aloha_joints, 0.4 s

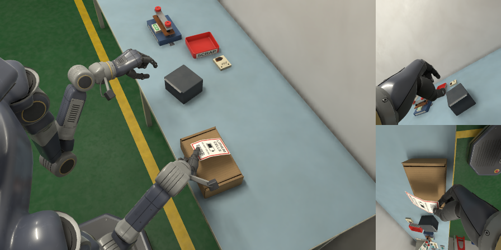R joints -33 18 17 111 16 -92 153, 492 4 139, 66 72 -21, -14 -15 -98, 0, tips 15 39 124, 17 50 125, 6 45 63, -10 42 56, -22 42 51. L joints 22 1 8 135 25 -61 -17, 461 314 239, 66 9 -74, -74 -10 -67, 17, tips 15 -24 125, 15 -69 125, 6 -44 74, -10 -40 66, -21 -39 60. Torso joints 587. Base. Camera 254 -449 1032, 24 52 -82, 91 -42 -1
[0.385, 0.022, 0.131, 2.356, 0.432, -1.057, -0.303, 0.18, 0.015, -0.024, 0.125, 0.015, -0.069, 0.125, 0.006, -0.044, 0.074, -0.010, -0.040, 0.066, -0.021, -0.039, 0.060, -0.578, 0.306, 0.300, 1.933, 0.273, -1.600, 2.671, 0.00, 0.015, 0.039, 0.124, 0.017, 0.050, 0.125, 0.006, 0.045, 0.063, -0.010, 0.042, 0.056, -0.022, 0.042, 0.051, 0.587, 0.000, 0.000, 0.000]

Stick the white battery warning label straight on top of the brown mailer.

[0.384, 0.022, 0.131, 2.357, 0.432, -1.057, -0.303, 0.18, 0.014, -0.025, 0.125, 0.015, -0.069, 0.125, 0.007, -0.044, 0.074, -0.010, -0.040, 0.066, -0.021, -0.039, 0.060, -0.576, 0.305, 0.301, 1.928, 0.272, -1.595, 2.668, 0.00, 0.016, 0.049, 0.121, 0.019, 0.039, 0.121, 0.006, 0.045, 0.063, -0.010, 0.042, 0.056, -0.022, 0.042, 0.050, 0.587, 0.000, 0.000, 0.000]
